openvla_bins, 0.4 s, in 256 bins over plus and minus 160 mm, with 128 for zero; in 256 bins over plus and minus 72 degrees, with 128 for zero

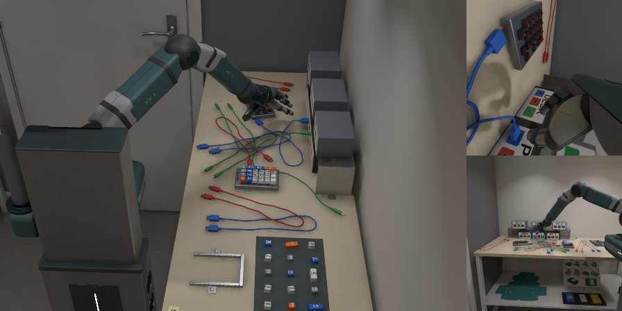R 200 -167 2062, 79 48 39, -1 -62 78, 17, tips 15 24 124, 15 69 125, 6 43 74. Base. Camera 1184, 0 -80 -60

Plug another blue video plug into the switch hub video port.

125 126 126 128 128 128 46 128 128 128 128 128 128 128 128 128 128 128 128
